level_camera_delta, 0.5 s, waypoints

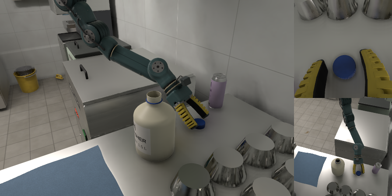R 168 416 568, 59 62 -51, -65 0 -76, 62. Base. Camera 439, -2 49 87, 100 3 0

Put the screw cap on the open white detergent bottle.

R501509499500500500460 B500500500
